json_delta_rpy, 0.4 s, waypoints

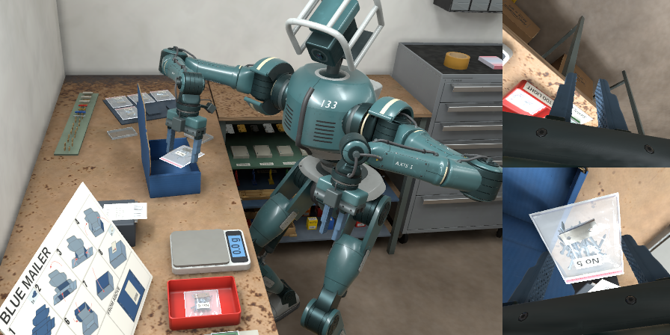R 400 -234 163, 18 2 -98, -15 99 -1, 81. L 403 290 171, 20 0 -98, 1 100 0, 24. Base. Camera 1309 801 913, -66 -56 -50, -67 74 6

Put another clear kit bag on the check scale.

{"right": {"position": {"x": -0.4, "y": -0.3, "z": 0.3}, "rotation": {"roll": 0.1, "pitch": -0.1, "yaw": 0.0}, "grip": 0.70}, "left": {"position": {"x": -0.4, "y": -0.3, "z": 0.3}, "rotation": {"roll": 0.1, "pitch": 0.0, "yaw": 0.0}}, "base": {"forward": 3.8, "left": 52.7, "turn_left": 11.8}}
